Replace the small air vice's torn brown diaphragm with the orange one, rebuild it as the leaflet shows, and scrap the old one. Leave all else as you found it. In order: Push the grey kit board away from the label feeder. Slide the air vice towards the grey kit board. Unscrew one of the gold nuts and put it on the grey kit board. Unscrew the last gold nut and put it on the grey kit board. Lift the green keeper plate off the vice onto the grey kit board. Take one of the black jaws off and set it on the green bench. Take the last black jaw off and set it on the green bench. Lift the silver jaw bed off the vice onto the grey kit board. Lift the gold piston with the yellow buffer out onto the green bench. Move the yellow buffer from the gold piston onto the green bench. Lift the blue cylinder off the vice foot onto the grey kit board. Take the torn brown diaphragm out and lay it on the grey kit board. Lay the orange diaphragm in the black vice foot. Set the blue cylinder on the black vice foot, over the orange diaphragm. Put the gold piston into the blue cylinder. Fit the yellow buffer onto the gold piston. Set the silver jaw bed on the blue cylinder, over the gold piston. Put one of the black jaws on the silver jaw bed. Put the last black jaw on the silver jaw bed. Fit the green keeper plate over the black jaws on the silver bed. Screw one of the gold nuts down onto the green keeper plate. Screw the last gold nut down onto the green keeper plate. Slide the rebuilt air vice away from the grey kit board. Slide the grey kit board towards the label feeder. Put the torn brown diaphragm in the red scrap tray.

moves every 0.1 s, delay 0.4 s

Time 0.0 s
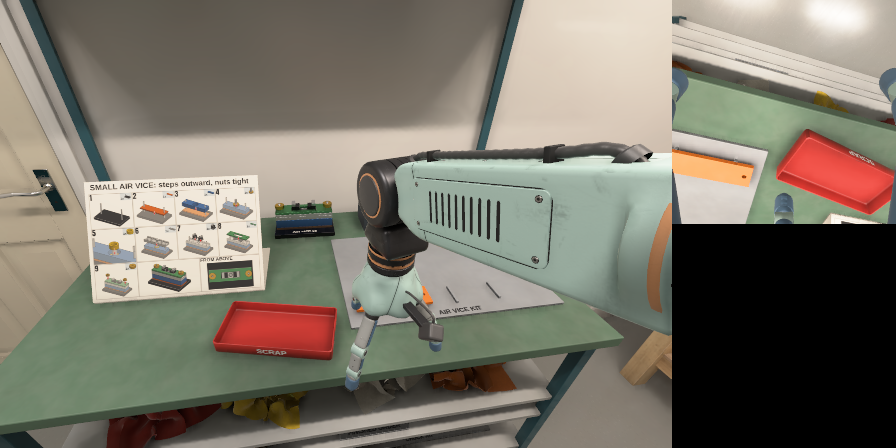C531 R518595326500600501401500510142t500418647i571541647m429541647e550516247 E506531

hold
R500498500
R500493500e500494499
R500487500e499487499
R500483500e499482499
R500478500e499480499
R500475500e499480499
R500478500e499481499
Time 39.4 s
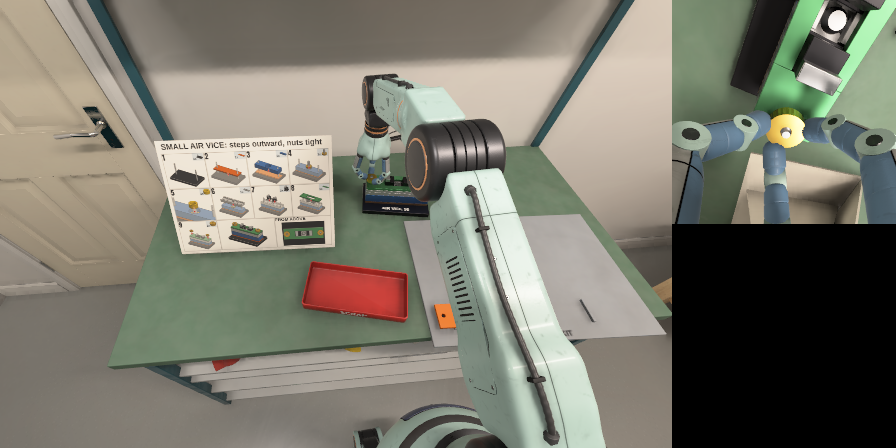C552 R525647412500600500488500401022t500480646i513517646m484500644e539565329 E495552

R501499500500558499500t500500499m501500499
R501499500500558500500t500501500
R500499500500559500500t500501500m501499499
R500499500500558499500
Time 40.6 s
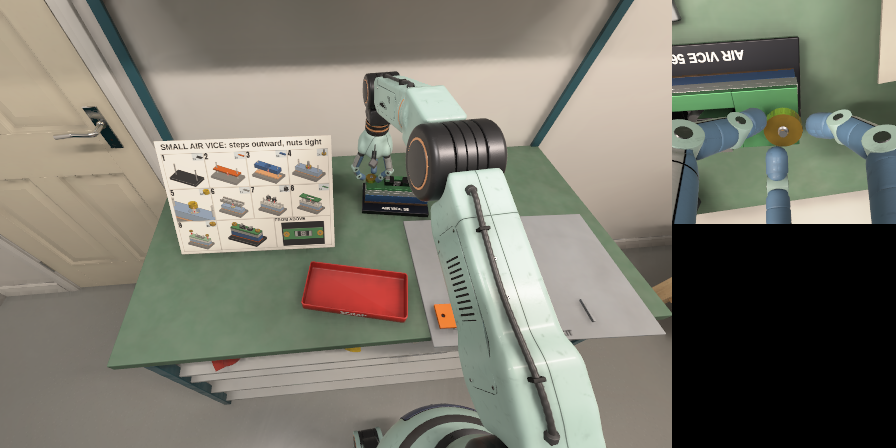C552 R526646412500600500429500570032t500476646i519516646m479507645e539564329 E495552

R500500500500559499500i500499500m500501500
R500500500500559500500
R500500500500558500500
R500500500500558499500
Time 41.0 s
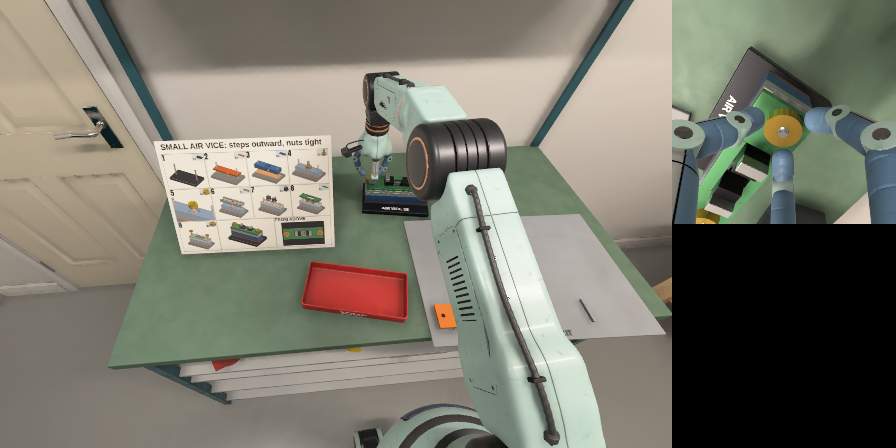C552 R526646412500600500511500599034t500475647i522514647m478512647e539564329 E495552

R500500500500559499500
R500501500501558499500
R500501500501558499500
R500502500500558500500
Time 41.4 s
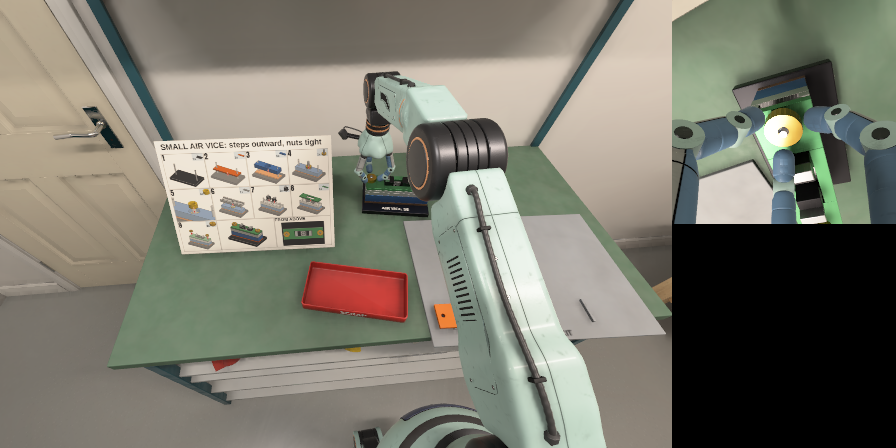C552 R526646412500600500584500554034t500475647i522513647m478512647e539564329 E495552

R500502500500558500500t500506500i495497500m504498500
R500502500500559499500
R500501500500555499500t500506500i495497500m504498500
R500502500500534500500t500502499i499500499m501499499
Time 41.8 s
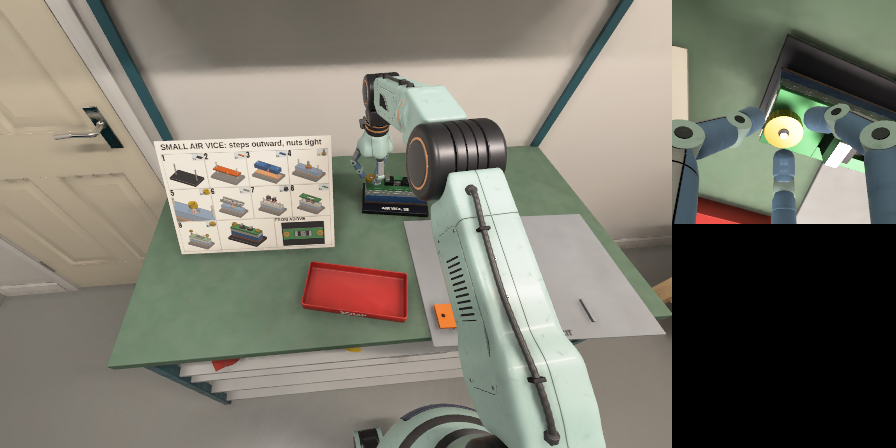C552 R526646412500600500595500468034t500475647i522513647m478512647e539564329 E495552

Rt500508496i489496495m509494495
Rt500515492i480492489m518488489
R500501499500500500500t500519490i475489485m523485486
hold
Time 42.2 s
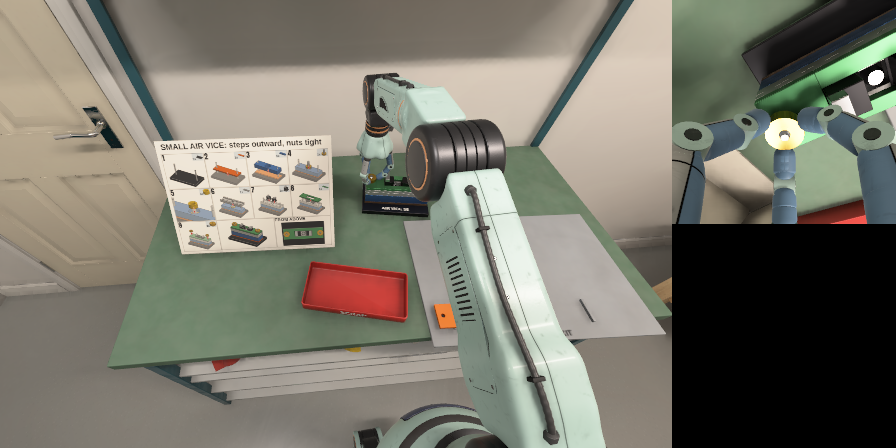C552 R526647412500600500541500409026t500480647i519509647m481512647e539565329 E495552

hold
R500500500500475501500t500517492i478491488m520488489
R500500500500450501500t500514493i481492490m517489491
R500500499500441501500t500512494i484492492m516491492
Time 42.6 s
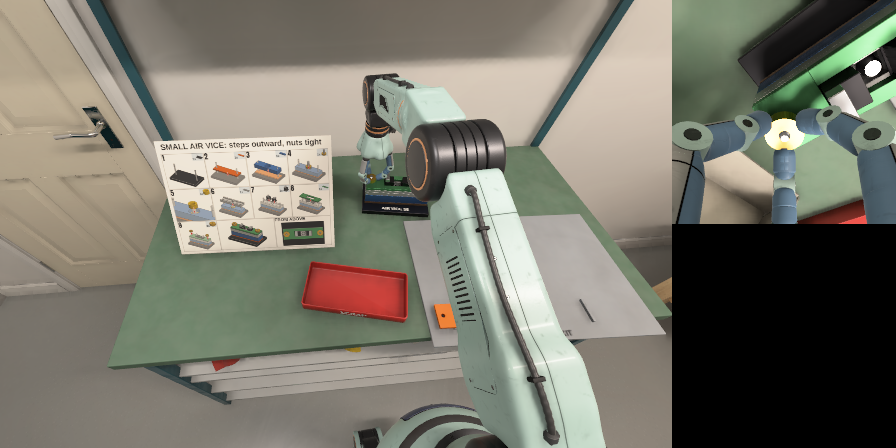C552 R526647412500600500536500407023t500481646i518509646m483510646e539565329 E495552

R500500499500441501500t500511495i486493493m515493493
R500500499500441500500t500510496i487493494m514494494
R500500499500442500500i488494494m513494494
R500500500499441501500t500509496m512494494
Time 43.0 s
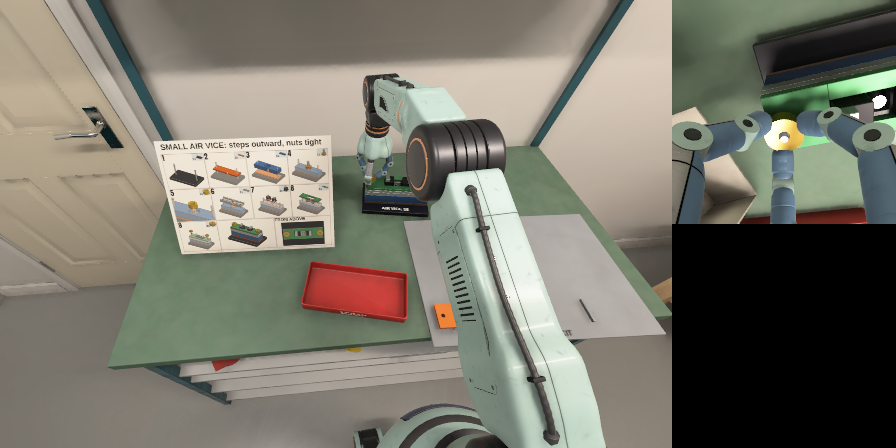C552 R526647412500600500576500435023t500481646i517510646m482509646e539565329 E495552

R501500500499441501500i488495495m511494495
R501500500500442500500
R501500500500442500500i489495495m511495495
R501500500500442501500
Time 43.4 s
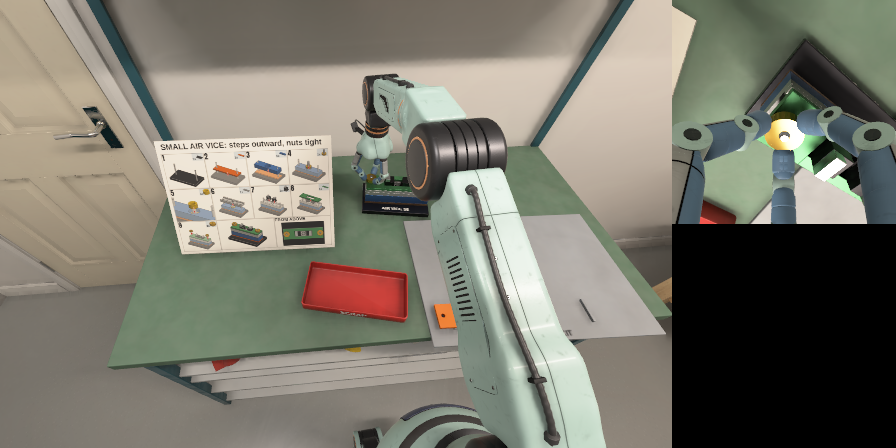C552 R526647412500600500598500519024t500481646i517510646m482510646e539564328 E495552

R501500500500441501500t500509496
R501500500500441500500m511496495
R501500501500441500500
R501500501499442501500
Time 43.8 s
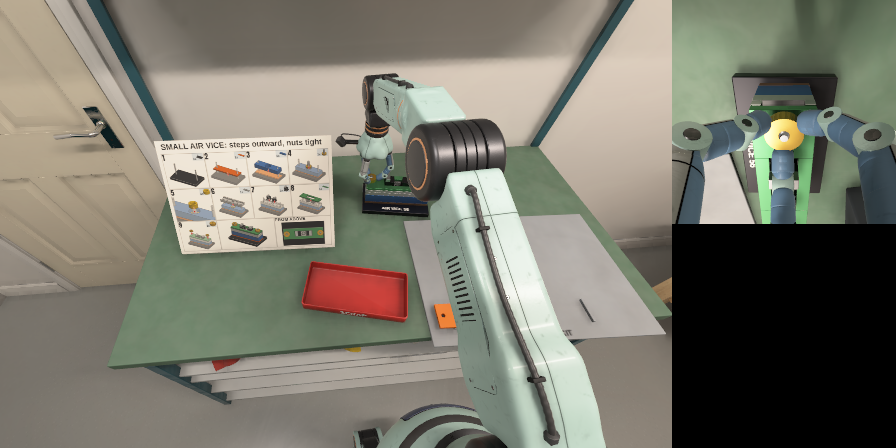C552 R526647412500600500547500588024t500481646i517510646m482510646e539564329 E495552

R500500501499441501500
R500500501500441500500
R500500501500441500500
R500500501500442501500
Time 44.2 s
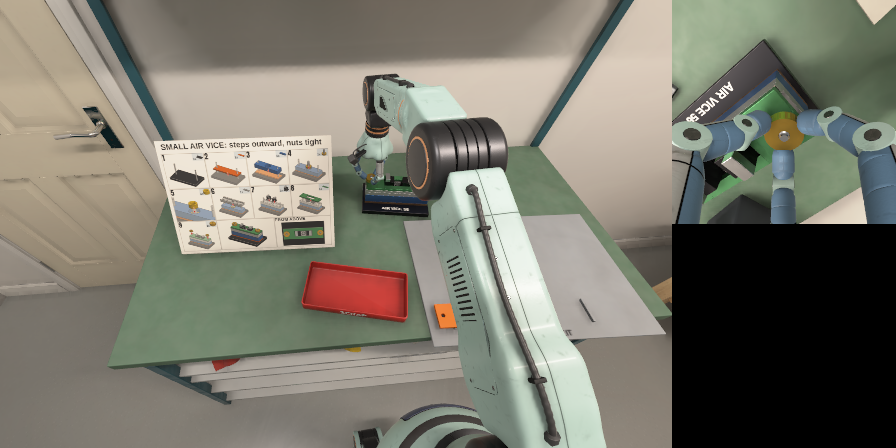C552 R526647412500600500460500592024t500481646i517510646m482510646e539564329 E495552

R500500501500442501500
R500500501500441500500
R499500501500441500500
R499500500500442501500
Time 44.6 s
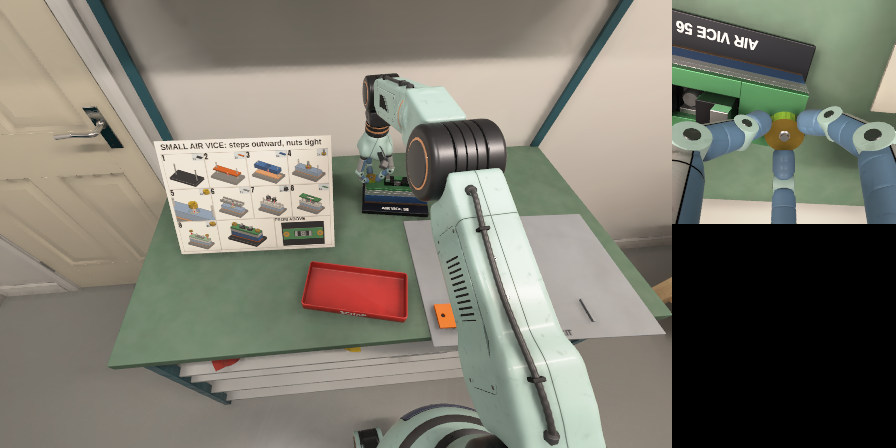C552 R526647412500600500403500526024t500481646i517510646m482510646e539564329 E495552

R499500500500442501500
R499500500500442500500
R499500500500446500500t500506498i492496497m508497497
R499500500500467500500t500502499i497499499m503499499
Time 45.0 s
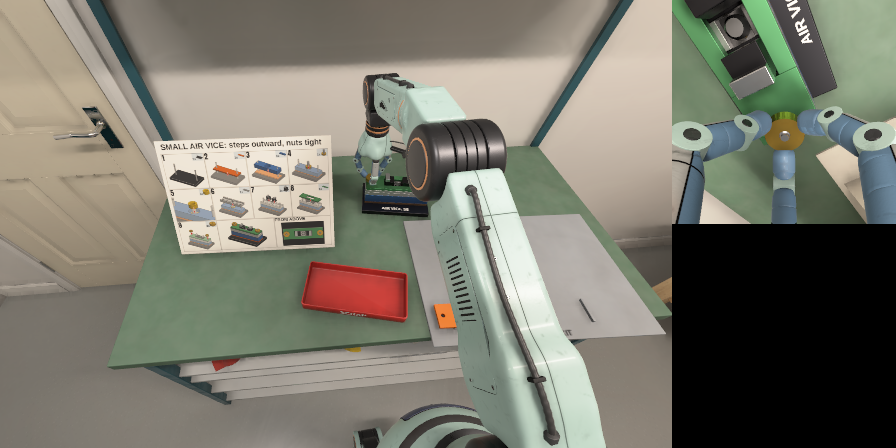C552 R526647412500600500420500441024t500481646i517510646m482510646e539565329 E495552

R500500500500493500500t500499500i501501500m499501500
R500500500500523500500t500497500i502502500m497502500
R500499500500546500500t500497500i502502500
R500499500500556500500
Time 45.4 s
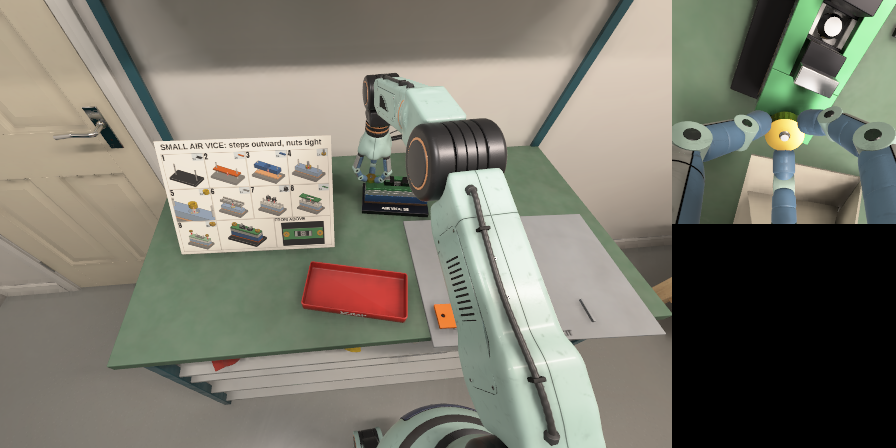C552 R526646412500600500488500401025t500481646i518510646m482510646e539564329 E495552

R500498500500558500500m500499500
R500498500500559499500t500498500i501500500m500500501
R500498500500559499500
R500499500500559499500i501500500m499501500
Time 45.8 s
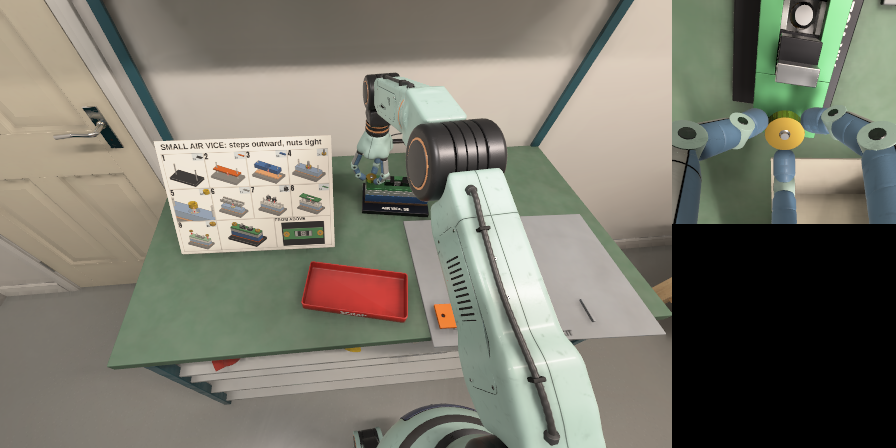C552 R526646412500600500447500415031t500477646i520512647m479512646e539564329 E495552

R500500500500559500500
R500501500500558500500
R500500500500558499500
R500500500500558499500
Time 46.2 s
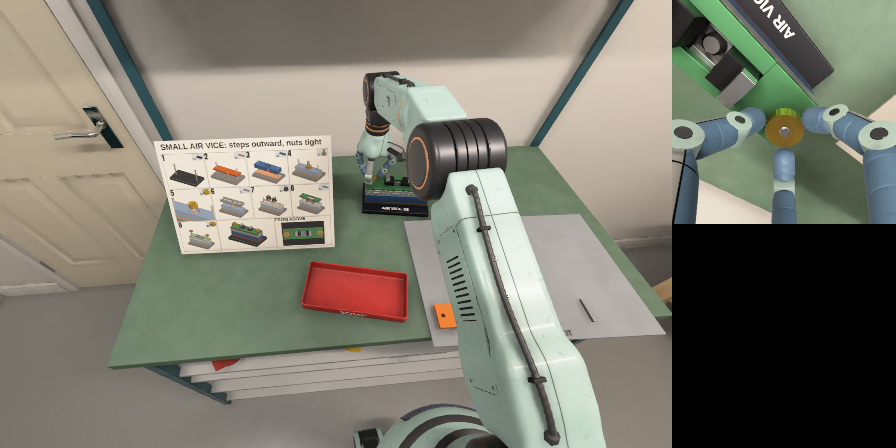C552 R526645412500600500401500488033t500475646i521512647m479512647e539564328 E495552

R500500500500558500500
R500500500500559500500
R500500500500559499500
R500500500500559499500
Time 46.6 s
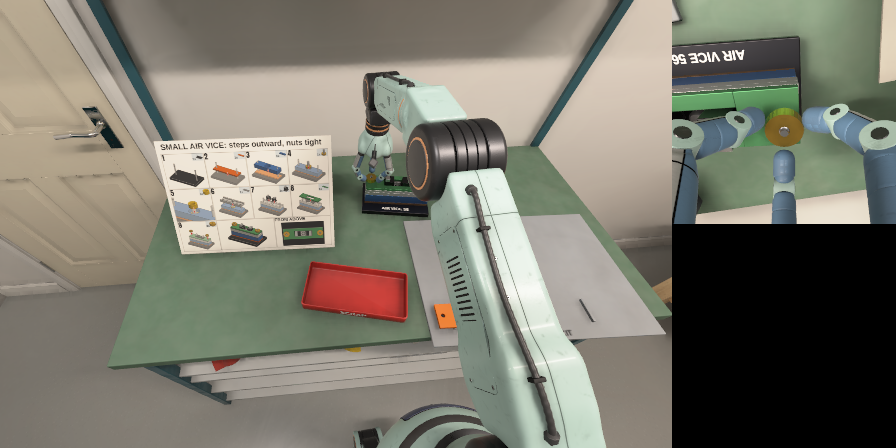C552 R526646412500600500429500570034t500475646i521512647m478513646e539564329 E495552

R500500500501558499500
R500500500501558499500
R500500500500558500500
R500500500500559500500
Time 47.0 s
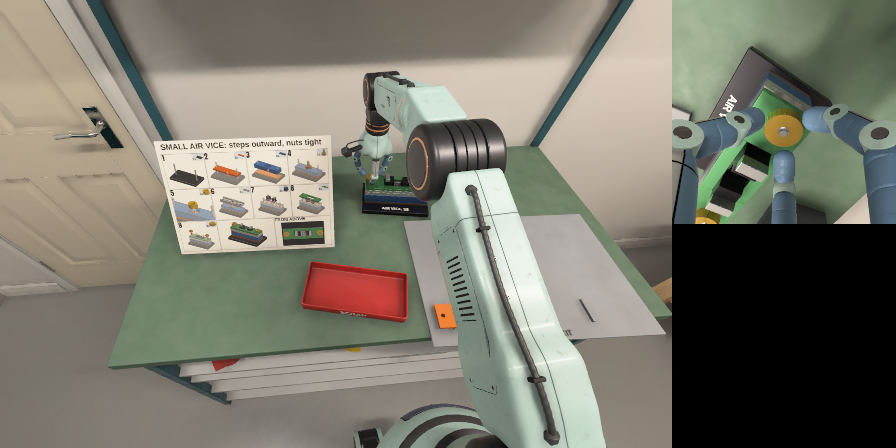C552 R526646412500600500511500599034t500475646i521512647m478513646e539564329 E495552

R500500500500558499500
R500501500501559499500
R500502500501559499500
R500501500500558500500
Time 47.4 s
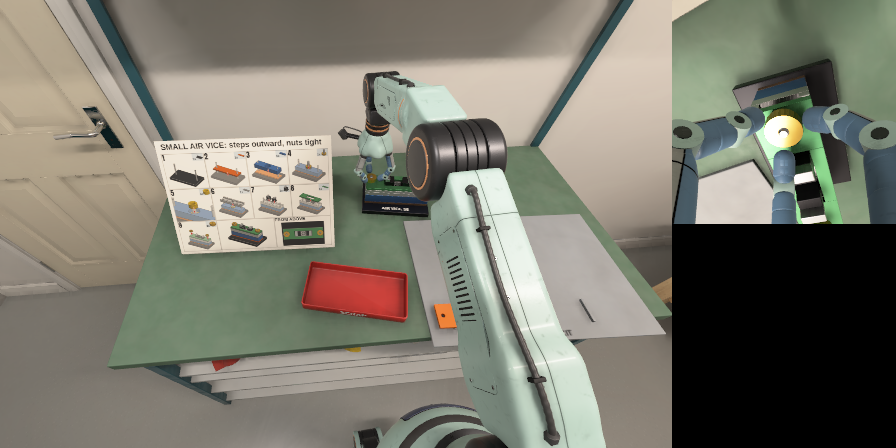C552 R526646412500600500584500554034t500475646i521512647m478513646e539564329 E495552

R500502500500559500500t500505500i496498500m503498500
R500502500500558499500
R500501500500554499500t500505500i496498500m503498500
R500501500501534500500t500499500i498499500m504498500
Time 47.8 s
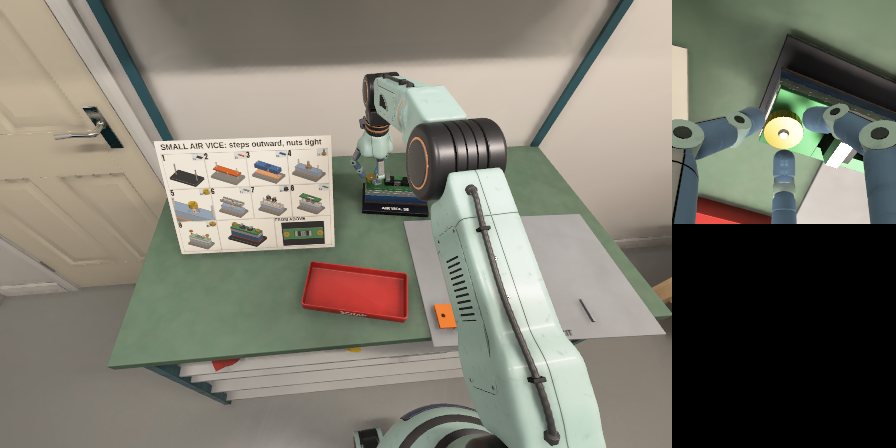C552 R526646412500600500595500467034t500475646i521512647m478513646e539564329 E495552

Rt500499500i500500499
R500500499500502500500t500503499i496498498m503498499
Rt500508498i491496497m506496497
Rt500508497i491496496m507496496
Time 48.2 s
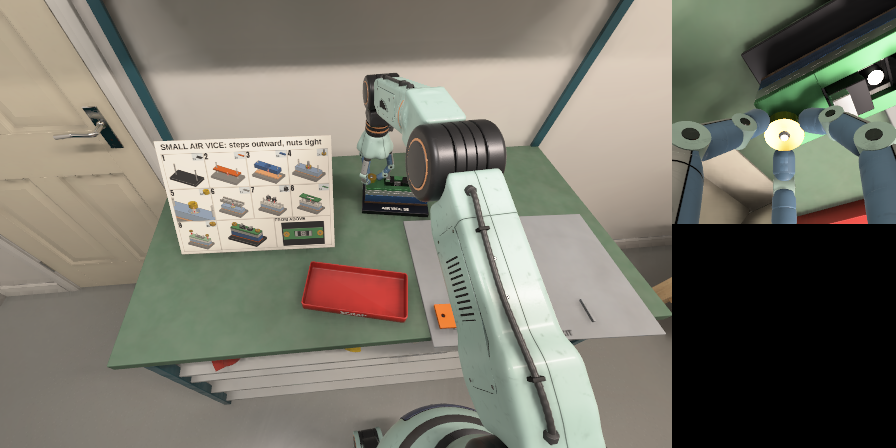C552 R526647412500600500541500409027t500479647i519510647m481511646e539565329 E495552

R500500500500495500500
R500500500500475500500i491496496
R500500500500453500500m507496497
R500500500499443500500i491494496m509496496
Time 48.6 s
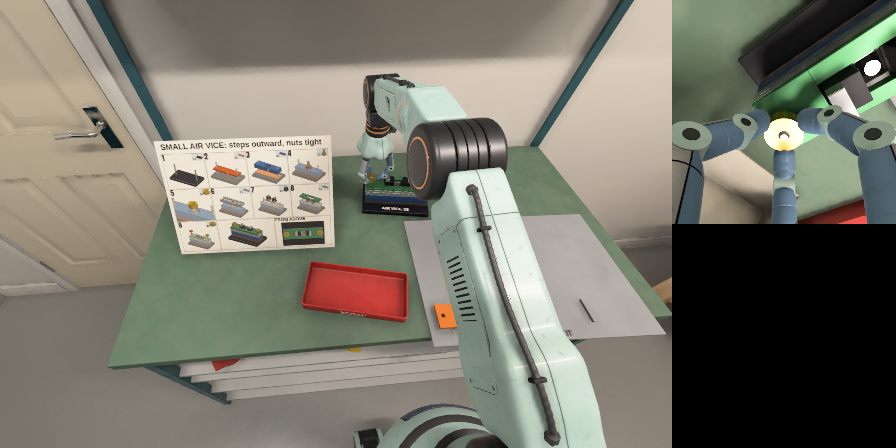C552 R526647412500600500537500407025t500480647i518509646m482511646e539564328 E495552

R500500499499441500500t500507497m510496496
R500500500500441501500t500508497i490493495m511495495
R500500500500442501500
R500500500500442501500
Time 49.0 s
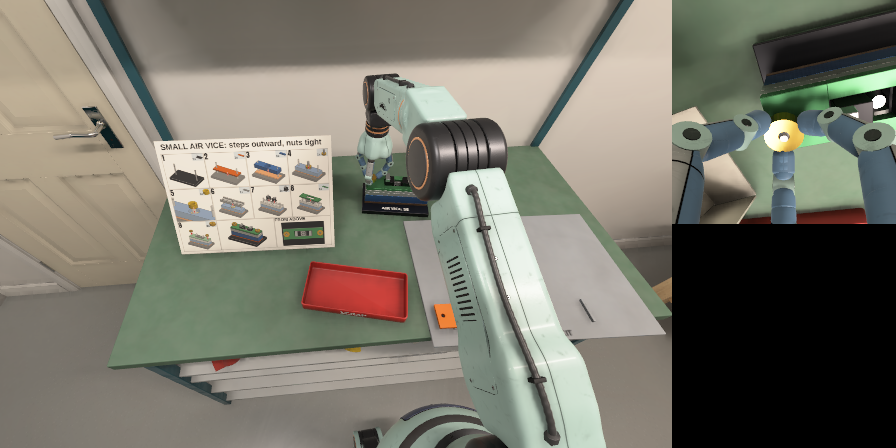C552 R526647412500600500576500435025t500480646i517510646m481510646e539564328 E495552

R500500500500441501500m511496496
R500500500500442500500
R500500500499441500500
R501500500499442500500
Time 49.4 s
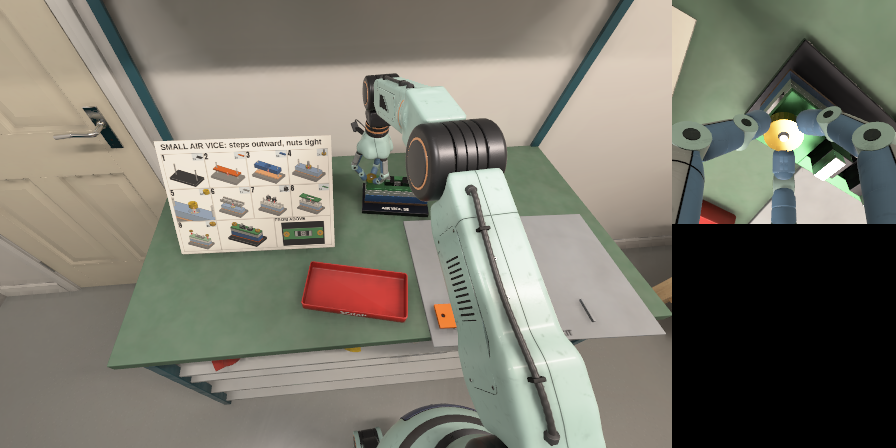C552 R526647412500600500598500519024t500480646i517509646m482510646e539564329 E495552

R501500500500442501500
R500500500500441501500
R500500500500442500500
R500500500500441500500
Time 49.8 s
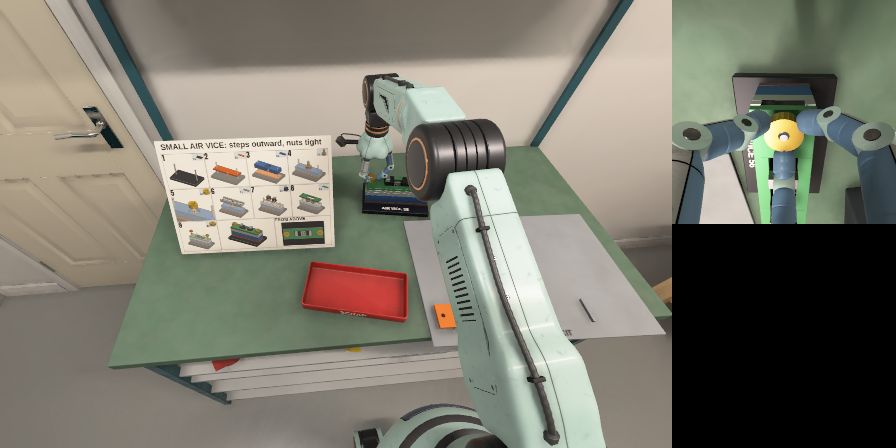C552 R526647412500600500547500588024t500480646i517509646m482511646e539565329 E495552

R500500500499441500500
R500500501499441501500
R500500501500442501500
R500500500500441501500
